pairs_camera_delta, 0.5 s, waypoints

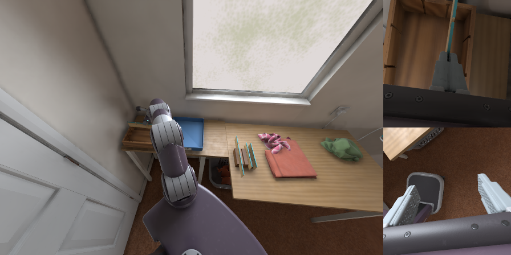R 437 405 326, 17 33 93, 87 39 -30, 94. L -347 -33 948, -58 46 67, 12 -76 64, 3. Base. Head 47 50. Camera 843, 0 -65 -76

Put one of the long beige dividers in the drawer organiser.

R: position x=+1 y=+1 z=+0 | L: position x=-7 y=+2 z=+1 rotation rx=+0.5 ry=-1.4 rz=-1.6 grip=-3 | base forward=+0 left=+0 turn_left=+0.0
